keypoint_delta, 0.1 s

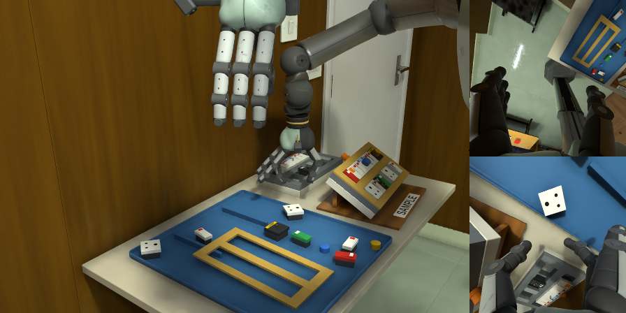R 157 507 1176, 2 100 0, -100 2 3, 53, tips 0 -36 145, 23 97 134, 0 35 147, -23 103 129. L 22 141 584, 0 100 0, 28 0 96, 126, tips 0 76 145, 23 -74 147, 0 -74 147, -23 -74 147. Base. Camera 598, -1 35 94, 100 2 0

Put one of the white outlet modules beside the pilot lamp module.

R490509457500502512492500486t500500500i500504497m500500500r500500500 L500500499 B500500500
